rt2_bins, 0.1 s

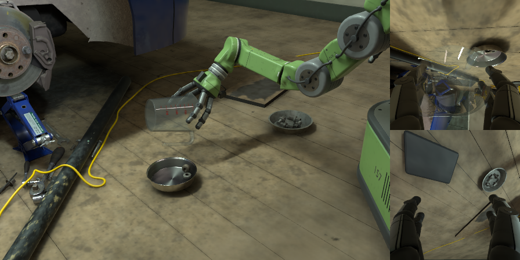R 468 58 277, 26 17 -95, -2 98 17, 126, tips 18 -74 147, 18 74 147, -18 74 147, -18 -74 147. L 337 715 155, -38 63 -68, -81 -58 -10, 114, tips 18 67 148, 18 -63 149, -18 -65 149, -18 57 152. Camera -793 556 698, 88 10 -47, 9 -99 -5

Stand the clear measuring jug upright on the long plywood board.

0 128 128 128 128 128 128 0 128 128 128 128 128 128 128 128 128 128 128 128 148 120 131 123 110 131 54 128 128 128 128 128 128 128 128 128 128 128 128
